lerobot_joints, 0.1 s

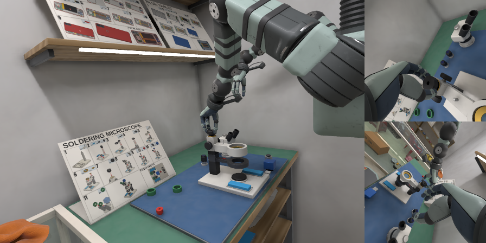R joints 155 38 14 97 6 -60 -93, 472 -238 344, -1 0 -100, 9 100 0, 42, tips 13 12 104, 20 67 105, 6 67 105, -8 34 55. L joints 136 -3 41 107 30 5 -1, 506 -21 220, -1 0 -100, -95 30 1, 29, tips 13 -18 104, 21 -60 105, 5 -60 105, -8 -34 51. Torso joints 780. Base. Camera 41 677 420, 65 -74 -18, -76 -65 -11
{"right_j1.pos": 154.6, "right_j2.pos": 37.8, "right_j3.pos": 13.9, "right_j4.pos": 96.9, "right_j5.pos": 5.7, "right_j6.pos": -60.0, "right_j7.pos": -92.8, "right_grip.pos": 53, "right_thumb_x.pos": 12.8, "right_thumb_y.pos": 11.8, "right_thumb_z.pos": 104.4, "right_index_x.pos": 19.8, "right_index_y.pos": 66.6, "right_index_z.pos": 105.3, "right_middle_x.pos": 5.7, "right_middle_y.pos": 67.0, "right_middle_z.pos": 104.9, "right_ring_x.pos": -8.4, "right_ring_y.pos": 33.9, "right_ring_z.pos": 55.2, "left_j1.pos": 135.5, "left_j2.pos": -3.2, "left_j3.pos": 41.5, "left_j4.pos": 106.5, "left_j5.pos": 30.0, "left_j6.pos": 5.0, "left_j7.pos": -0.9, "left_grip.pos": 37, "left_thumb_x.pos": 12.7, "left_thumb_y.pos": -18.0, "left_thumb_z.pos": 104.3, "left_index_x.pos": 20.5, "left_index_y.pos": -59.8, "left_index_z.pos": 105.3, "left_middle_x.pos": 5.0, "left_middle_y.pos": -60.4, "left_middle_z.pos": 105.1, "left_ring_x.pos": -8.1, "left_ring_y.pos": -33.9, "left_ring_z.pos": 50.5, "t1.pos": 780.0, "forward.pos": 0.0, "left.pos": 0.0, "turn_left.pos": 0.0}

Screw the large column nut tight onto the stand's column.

{"right_j1.pos": 154.7, "right_j2.pos": 38.0, "right_j3.pos": 13.7, "right_j4.pos": 96.9, "right_j5.pos": 5.7, "right_j6.pos": -60.1, "right_j7.pos": -93.0, "right_grip.pos": 52, "right_thumb_x.pos": 12.8, "right_thumb_y.pos": 11.6, "right_thumb_z.pos": 104.4, "right_index_x.pos": 19.8, "right_index_y.pos": 66.8, "right_index_z.pos": 105.3, "right_middle_x.pos": 5.7, "right_middle_y.pos": 66.9, "right_middle_z.pos": 104.9, "right_ring_x.pos": -8.4, "right_ring_y.pos": 33.8, "right_ring_z.pos": 54.9, "left_j1.pos": 134.5, "left_j2.pos": 2.2, "left_j3.pos": 38.4, "left_j4.pos": 106.7, "left_j5.pos": 18.3, "left_j6.pos": 3.5, "left_j7.pos": -20.4, "left_grip.pos": 18, "left_thumb_x.pos": 13.7, "left_thumb_y.pos": -34.2, "left_thumb_z.pos": 100.4, "left_index_x.pos": 19.2, "left_index_y.pos": -49.5, "left_index_z.pos": 102.7, "left_middle_x.pos": 5.0, "left_middle_y.pos": -53.4, "left_middle_z.pos": 103.1, "left_ring_x.pos": -8.1, "left_ring_y.pos": -33.9, "left_ring_z.pos": 48.5, "t1.pos": 780.0, "forward.pos": 0.0, "left.pos": -0.1, "turn_left.pos": 0.0}
